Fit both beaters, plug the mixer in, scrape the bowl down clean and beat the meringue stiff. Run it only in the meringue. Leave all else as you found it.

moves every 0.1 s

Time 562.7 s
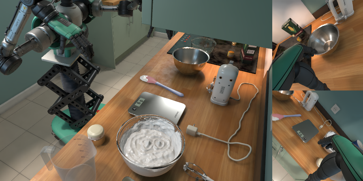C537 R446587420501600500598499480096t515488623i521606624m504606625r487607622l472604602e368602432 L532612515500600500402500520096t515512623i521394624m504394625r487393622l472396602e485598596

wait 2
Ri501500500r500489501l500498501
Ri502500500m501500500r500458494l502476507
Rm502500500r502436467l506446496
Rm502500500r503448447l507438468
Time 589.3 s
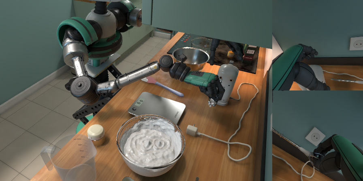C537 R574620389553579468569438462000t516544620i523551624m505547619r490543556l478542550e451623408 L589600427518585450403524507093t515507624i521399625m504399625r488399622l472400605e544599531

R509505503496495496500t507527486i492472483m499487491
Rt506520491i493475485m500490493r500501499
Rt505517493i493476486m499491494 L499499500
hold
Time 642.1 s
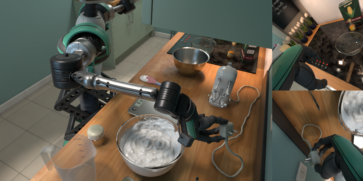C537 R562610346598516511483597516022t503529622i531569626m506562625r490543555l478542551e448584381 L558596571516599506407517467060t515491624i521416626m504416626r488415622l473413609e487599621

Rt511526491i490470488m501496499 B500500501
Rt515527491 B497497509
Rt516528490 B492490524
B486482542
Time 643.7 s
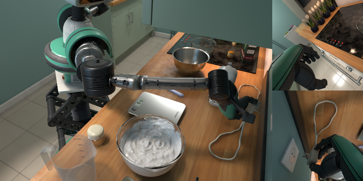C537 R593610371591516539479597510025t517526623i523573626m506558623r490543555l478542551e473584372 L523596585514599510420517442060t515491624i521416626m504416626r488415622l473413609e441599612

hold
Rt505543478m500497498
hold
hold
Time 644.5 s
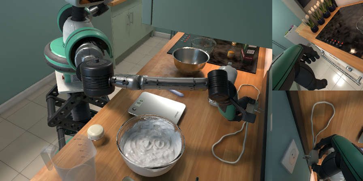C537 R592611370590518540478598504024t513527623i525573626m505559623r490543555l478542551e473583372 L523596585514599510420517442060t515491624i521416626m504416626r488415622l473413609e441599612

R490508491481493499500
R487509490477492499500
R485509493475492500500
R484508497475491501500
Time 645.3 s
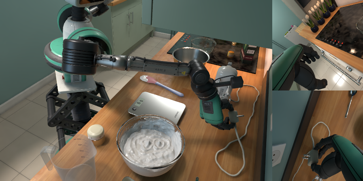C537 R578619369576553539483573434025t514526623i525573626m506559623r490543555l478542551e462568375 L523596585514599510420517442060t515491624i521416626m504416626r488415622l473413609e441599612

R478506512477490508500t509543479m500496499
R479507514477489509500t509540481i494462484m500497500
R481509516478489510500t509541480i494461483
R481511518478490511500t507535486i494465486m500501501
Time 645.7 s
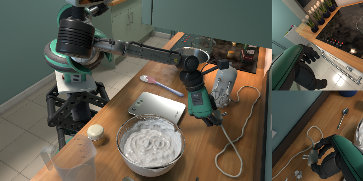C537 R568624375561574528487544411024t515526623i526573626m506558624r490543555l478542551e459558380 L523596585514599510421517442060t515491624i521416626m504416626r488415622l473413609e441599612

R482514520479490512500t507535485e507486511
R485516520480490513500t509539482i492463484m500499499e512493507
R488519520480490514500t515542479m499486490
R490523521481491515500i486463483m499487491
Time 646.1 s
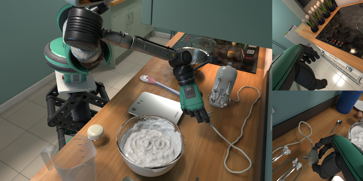C537 R561632384541591510496513401023t515527623i526573626m505556622r490543555l478542551e465553385 L523596585514599510421517442060t515491624i521416626m504416626r488415622l473413609e441599612

R493525522483492515500i492461483m500489493
R497526522486493512500t509542478m500499500
R503523519491496507500i494459482m500506505
R506520516496498503500e527509506
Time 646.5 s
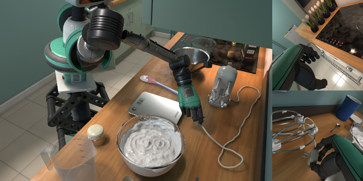C537 R561644392526596496504495400021t518527623i524575626m505551619r490543555l478542551e479554388 L523596585514599510420517442060t515491624i521416626m504416626r488415622l473413609e441599612

R507516512e520508505
R506514508500500500500t507540480i496462486m500494495
R503511504
R501507502t504531488i498469491m500496498
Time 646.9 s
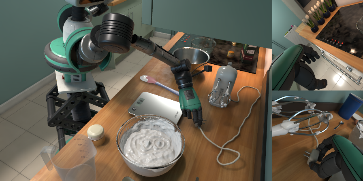C537 R563650395526597495504494400020t522528623i517575626m505549617r490543555l478542551e486558390 L523596585514599510420517442060t515491624i521416626m504416626r488415622l473413609e441599612

Rt498512497i504486498m500502502
R500500500t496500500i506500500m500505504
Rt498499500i502501500m500506503
Rt500499499i501502500m500505502
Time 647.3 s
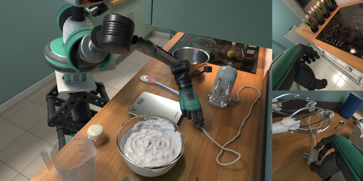C537 R563650395526596496504494400025t518525624i524577626m505554621r490543555l478542551e487558390 L523596585514599510420517442060t515491624i521416626m504416626r488415622l473413609e441599612

Rt500499499i500502500m500505501
Rt500494500i500505500m500509502r500499501l500499501
Rt498490501i499510499m500523503r500499502
Rt498490501i499510498m501527503r500499505l501498505
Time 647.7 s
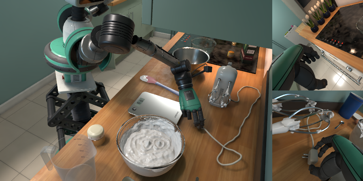C537 R563650395526596496504494400044t517518624i524585626m505570624r490542557l478541552e487558390 L523596585514599510420517442060t515491624i521416626m504416626r488415622l473413609e441599612

Rt498494501i499504499m501517502r500499504l501499504
Ri500497500m501505501r500499507l501498504
R499500499501497496500i500494501l500500504
R499501499503495492500t499500500i500494500m500498500r500499505l500500504
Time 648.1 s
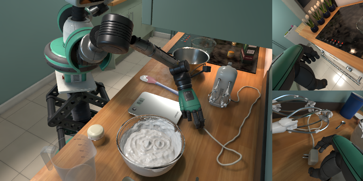C537 R563650395530595497506495400053t516514624i524583626m506580625r490541564l479539557e485558389 L523596585514599510420517442060t515491624i521416626m504416626r488415622l473413609e441599612

R499501499504492488500i500495500m500499500r500500502
R499501498505490485500r500500501
R498502498505490484500e475504485
R498502499505490484500e474513480
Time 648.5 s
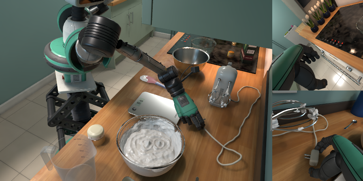C537 R563650395549587509520499402050t515514624i524580625m506579625r490541566l478539559e476558384 L523596585514599510420517442060t515491624i521416626m504416626r488415622l473413609e441599612

R499502500505490484500e473518479
R500502499505490484500e475519481
R500502499504491486500e479518485
R500502500503493489500e482519486
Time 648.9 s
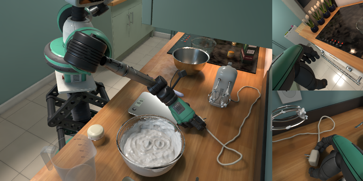C537 R563651395564573523533500406050t515514624i524579625m506579625r490541566l478539559e465566376 L523596585514599510420517442060t515491624i521416626m504416626r488415622l473413609e441599612

hold
R500500500501499498500
hold
hold
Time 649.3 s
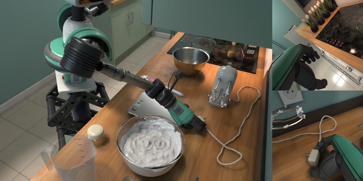C537 R563651395566570525535500406050t515514624i524579625m506579625r490541566l478539559e463569374 L523596585514599510420517442060t515491624i521416626m504416626r488415622l473413609e441599612

R503500499e499506497
R505501498t500502500i500497500m500497500e500510496
R503502499500500501500t500504500i500495500m500495500
R501501499t500504500i500495500
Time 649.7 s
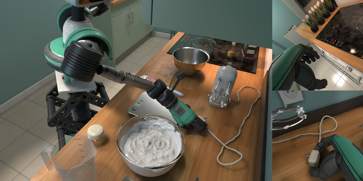C537 R565651394566571525535500406045t515517624i524577625m506576625r490541566l478539559e463571373 L523596585514599510420517442060t515491624i521416626m504416626r488415622l473413609e441599612

Rt500504500i500495500m500495500
Rt500504500i500495500m500495500
Rt500504500i500495500m500495500
Rt500499500i500494500m500498500
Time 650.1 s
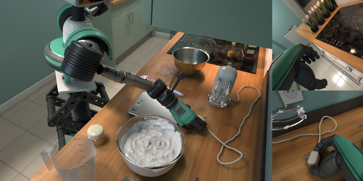C537 R565651394566571525535500406038t515519624i524572626m506572625r490541566l478539559e463571373 L523596585514599510420517442060t515491624i521416626m504416626r488415622l473413609e441599612

Ri500494500m500501500
Rt500501500i499498500m500499500
Rt501521496i498491497m500490497r500500499l501500499
Rt503540487i497482494m499481493r500500497l501500497
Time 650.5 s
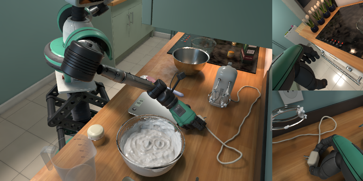C537 R565651394566571525535500406035t515520624i524570625m507570625r490541565l479539559e463571373 L523596585514599510420517442060t515491624i521416626m504416626r488415622l473413609e441599612

Rt506551477i497474491m499475489
Ri497474491r500500497
Rt506549476r500500497l500500498
Rl500500498
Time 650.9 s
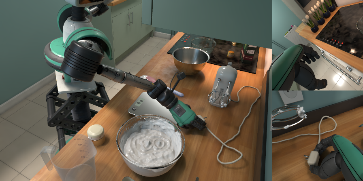C537 R565652394566571525535501406033t516522624i523570625m508570625r490540561l479539556e463571373 L523596585514599510420517442060t515491624i521416626m504416626r488415622l473413609e441599612

Rt506551475i497472490m497473489r500500497l500501498
Rm497473488r500500497l501501498
R500499499
R497493494m501473488r500501497l500501498e491499500
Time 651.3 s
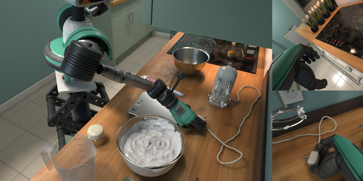C537 R565651394566571525535500407032t516522624i525569626m502568625r491540559l479540553e463571373 L523596585514599510420517442060t515491624i521416626m504416626r488415622l473413609e441599612

R497485488500501500500e482497499
R502479481504504503500e481497499
R509478476509507507500i494471489r499501499l500501499e490495501
R520483478514510510500
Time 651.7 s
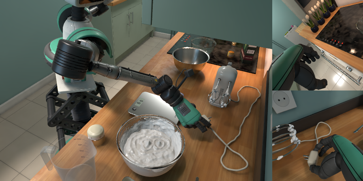C537 R567643385563573527528511405032t516522624i524570626m502568626r490542557l478542552e456569373 L523596585514599510420517442060t515491624i521416626m504416626r488415622l473413609e441599612

R528490483517513511500
R530492486520514511500t506552474i497468488m503472487r500501499
R528490487521515510500
R524486488522515508500
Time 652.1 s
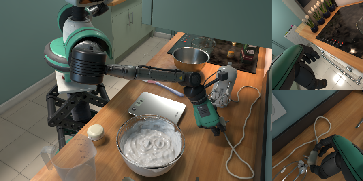C537 R579638379559573536504542409032t516522624i526569626m503568626r490543556l478542551e466574373 L524596585514599510420517442060t515491624i521416626m504416626r488415622l473413609e441599612

R521484488523514506500
R518482488523514504500
R517482489522514502500
R515481490522514500500
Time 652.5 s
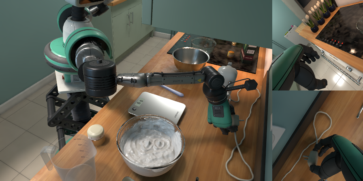C537 R587630374564561547484570430032t515522624i527569626m503568626r490543556l478542551e474584372 L523596585514599510420517442060t515491624i521416626m504416626r488415622l473413609e441599612

R513481491523515498500
R512481492523515495500
R510482494522515493500
R509485495521514491500
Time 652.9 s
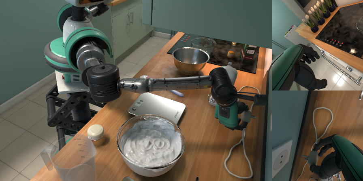C537 R593622371579539548479590463032t515522624i527569626m503568626r490543556l478542551e477588372 L523596585514599510420517442060t515491624i521416626m504416626r488415622l473413609e441599612

R509487497520514490500
R508489498519515488500
R507491500518514487500
R506494501516512488500
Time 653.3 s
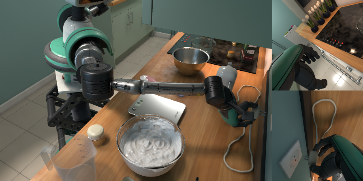C537 R597616370592511537491599493032t514522624i527569626m503569626r490543556l478542551e472586371 L523596585514599510420517442060t515491624i521416626m504416626r488415622l473413609e441599612

R504496501512509491500
R502497501506505495500
hold
hold
R500500500
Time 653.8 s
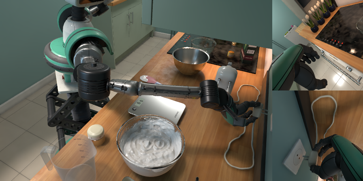C537 R598615370595502531498600501032t514522624i527569626m503569627r490543556l478542551e470585370 L523596585514599510420517442060t515491624i521416626m504416626r488415622l473413609e441599612

hold
hold
R500499500501500500500
hold
Rt509552474m502471485
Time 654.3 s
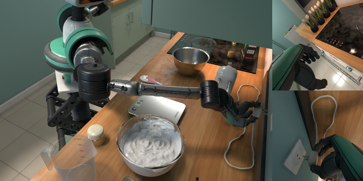C537 R598615370595502532498600502032t514522624i527569626m503569627r490543556l478542551e470586370 L523596585514599510420517442060t515491624i521416626m504416626r488415622l473413609e441599612

hold
hold
hold
hold
hold
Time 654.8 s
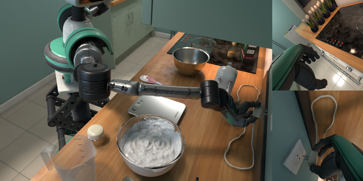C537 R598615370595502532498600502032t515522624i528569626m504569626r490543556l478542551e470586370 L523596585514599510420517442060t515491624i521416626m504416626r488415622l473413609e441599612

R502499499501497502500t504529491i495484495m501485494
R505499499502495503500t499500500i500499500m500499500
R507498499502494503500t500499500i500501500m500501500
R507498499502494504500t500499500i501501500m500502500
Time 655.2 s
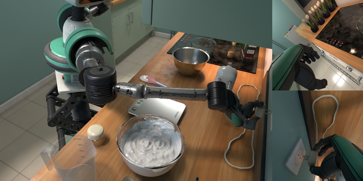C537 R600615370592505539493600504035t514520625i528571626m504569627r490543556l478542551e475589371 L523596585514599510420517442060t515491624i521416626m504416626r488415622l473413609e441599612

R507498498502494504500t501499500i500502500m500503500
R506499499503494503500
R503499499502496502500t501508499i495491498m502494498r500498510l501497508
Rt501518497i495486497m502488496r500498508l501497506
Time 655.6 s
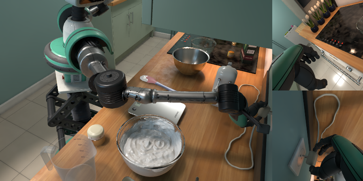C537 R602615369589508545488599507037t515519625i526571626m505571627r490541560l479540555e482595373 L523596585514599510420517442060t515491624i521416626m504416626r488415622l473413609e441599612

Rt502529492i495481495m502483494r500499504l500499503
Rt503537487i496478493m500480492r500500497l500500498
Rt503533489i497480494m500483493r500500497
Rt503525494i498485496m500487495r500500497l501501498
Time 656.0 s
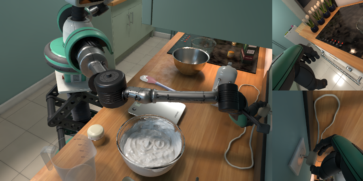C537 R602615369589508545488599506034t514521624i525570626m506570626r490540560l479539555e482595373 L523596585514599510420517442060t515491624i521416626m504416626r488415622l473413609e441599612

Rt503522494m500488495r500501497l501501498
R500500501501500498500t502519496i498487497m500489496l501501498
R499501500502500496500t502516497i498489498m500491497r500501498l500500498
R498501499504500493500t502515497m500492497r500501498l500501498
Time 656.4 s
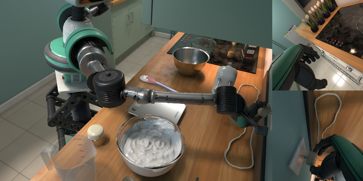C537 R602615369589503545492599508035t514520625i525570626m507570626r490541558l479541552e481594373 L523596585514599510420517442060t515491624i521416626m504416626r488415622l473413609e441599612

R498502499505500491500t502514498i498491498
R498503499505500490500t502513498m499493498r499501499l500501499
R498503499505500489500t502514498r499501499
R500502498504500492500t502515497
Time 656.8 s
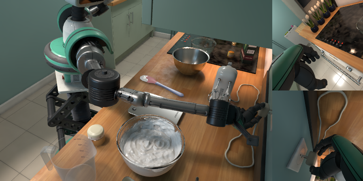C537 R601616369589487545507599515035t514519625i525569626m506569626r490543556l478542551e477592371 L523596585514599510420517442060t515491624i521416626m504416626r488415622l473413609e441599612

R502500498502500496500t502516497m500493498
R503499498i498490498
R503499498t502517497
Rt503519496i498489497m500491497
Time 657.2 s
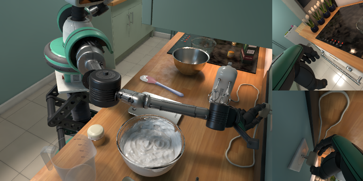C537 R602616368588485545509598516035t513520625i524570626m506570626r490543556l478542551e477593372 L523596585514599510420517442060t515491624i521416626m504416626r488415622l473413609e441599612

Rt504520496i499487497
Rt504522495i499487496m500490496
hold
hold
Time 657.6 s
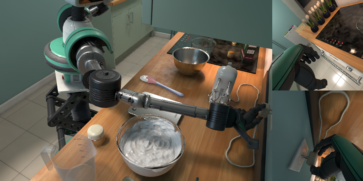C537 R602616368588485545509598516035t513520624i524569626m506570626r490543556l478542551e477593372 L523596585514599510420517442060t515491624i521416626m504416626r488415622l473413609e441599612

Rt505524494i498486496m500489496
Rt505528493i498484496m500487496
Rt506529491m500486495
Ri498483495
R503499498t506528492
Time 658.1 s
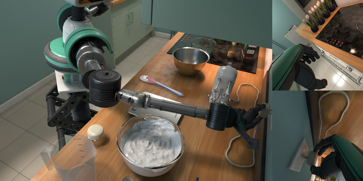C537 R602616368588485545509598516034t513521624i525570626m506570626r490543556l478542551e477593372 L523596585514599510421517442060t515491624i521416626m504416626r488415622l473413609e441599612

R504499498t505526493i497483495
R505499498
Rt505525494i498484496m500487496
R504499497t506524494i498485496
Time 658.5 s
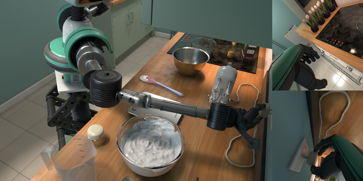C537 R602616368588485545509598516034t512521624i524570626m506570626r490543556l478542551e478594372 L523596585514599510421517442060t515491624i521416626m504416626r488415622l473413609e441599612

Rt507523495m500488496
Rt507522495i498486496
Rt507521495
R503498497
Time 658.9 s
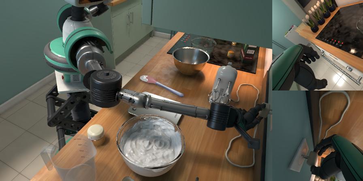C537 R602616368588485545509598516034t512521624i524570626m506570626r490543556l478542551e478594372 L523596585514599510421517442060t515491624i521416626m504416626r488415622l473413609e441599612

R502499497501501499500t507524494i499485496
R500499498t507527493i498483496m500486495
R499499498501501499500t507529492i498482495m500485494
R499499498502501499500t506529492
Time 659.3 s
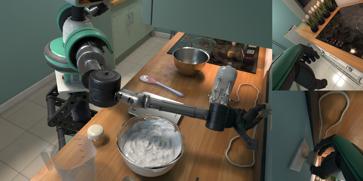C537 R602616368588484545510598517034t515521624i524570626m506570626r490543556l478542551e477593371 L523596585514599510421517442060t515491624i521416626m504416626r488415622l473413609e441599612

R499499497502500499500t505528492m500486495
R500499496502500499500
R502499496t503527493i498483495m500487496
R504499497
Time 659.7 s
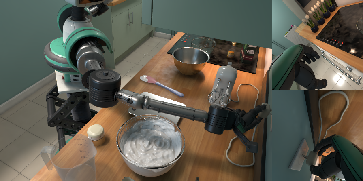C537 R601616367588481545511597520034t515521624i524570626m506570626r490543556l478542551e477593371 L523596585514599510421517442060t515491624i521416626m504416626r488415622l473413609e441599612

R504499497t503525494
R504499497t505524494i498484496m500488496
Rt506523495i498485496
Rt507522495i498486496
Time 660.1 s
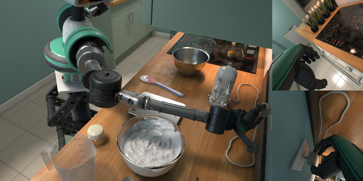C537 R601615367588481545511597520034t512521624i524570626m506570626r490543556l478542551e478594372 L523596585514599510421517442060t515491624i521416626m504416626r488415622l473413609e441599612

R503500497
Rm500489496
Rm500488496
Rt507525494i498485496
Rm500487496
R502500498
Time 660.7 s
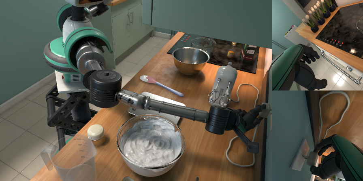C537 R601615367588481545511597520034t513521624i523570626m506570626r490543556l478542551e478594372 L523596585514599510421517442060t515491624i521416626m504416626r488415622l473413609e441599612

R501500499500502500500
R500501499500503500500
R499502499500503500500
R501501498
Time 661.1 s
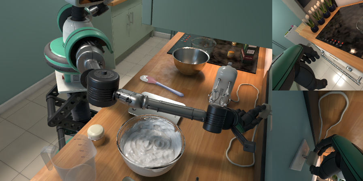C537 R601616366589481542512597519034t515520624i524570626m506569626r490543556l478542551e476592371 L523596585514599510420517442060t515491624i521416626m504416626r488415622l473413609e441599612

R503501498500502501500e500505500
R503501499t503524494i499485496m500490496
R503500499
R503500499500500500500
